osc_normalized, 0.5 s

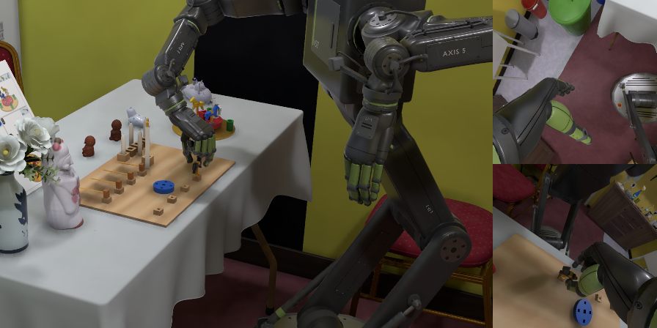R 344 -152 805, 0 0 -100, -81 59 0, 15, tips 15 25 124, 15 68 125, 6 43 74, -10 40 66, -21 39 60. L 141 431 1029, -47 -32 -82, -68 -47 57, 96, tips 15 12 123, 21 -106 124, 4 -106 125, -13 -107 122, -28 -104 102. Base. Camera 721 1685 1635, -24 -88 -41, -97 24 6

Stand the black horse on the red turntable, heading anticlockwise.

[0.004, 0.000, -0.020, 0.000, 0.000, 0.000, 0.77, 0.001, -0.005, 0.001, 0.008, -0.042, 0.001, 0.000, 0.000, 0.000, 0.000, 0.000, 0.000, 0.000, 0.000, 0.000, 0.000, 0.000, 0.000, 0.000, 0.000, 0.000, -1.00, 0.000, 0.000, 0.000, 0.000, 0.000, 0.000, 0.000, 0.000, 0.000, 0.000, 0.000, 0.000, 0.000, 0.000, 0.000, 0.000, 0.000, 0.000]
